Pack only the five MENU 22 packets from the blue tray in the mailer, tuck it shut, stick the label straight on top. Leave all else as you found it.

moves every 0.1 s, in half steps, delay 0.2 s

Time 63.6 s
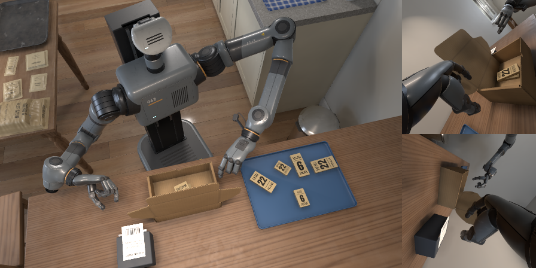C562 R414748318549533419587485546019t517522624i526571625m506544575r487540567e367786410 L525745347480588456554547570043t517494624i527414625m506456574r487460566e573697467

L595506512512486520500
L594508511515484517500
L594510511516482515500
L592512513517480514500
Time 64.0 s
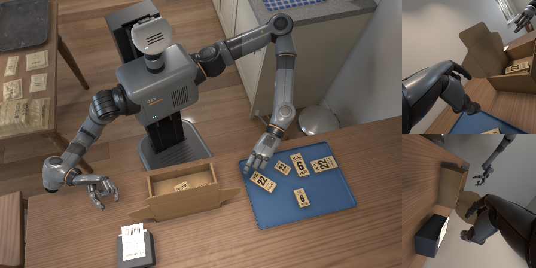C562 R414748318548533419587485546019t517522624i526571625m506544575r487540567e367786410 L546746350470587460538549578043t517494624i527414625m506456574r487460566e572699473

L592514513518480512500
L591514511520480511500
L588514512518478509500
L585512512518478507500
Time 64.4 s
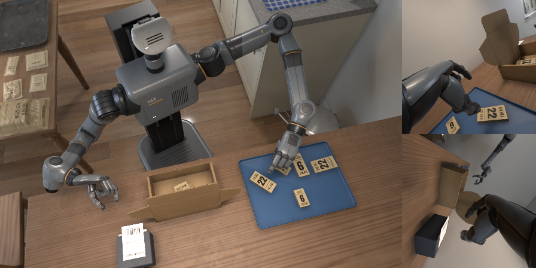C562 R414748318548533419587485546019t517522624i526571625m506544575r487540567e367786410 L566749353467588467521541589043t517494624i527414625m506456574r487460566e572699473

L586514515520476503500
L584516514520476503500
L583516515519476502500
L583518515520476501500
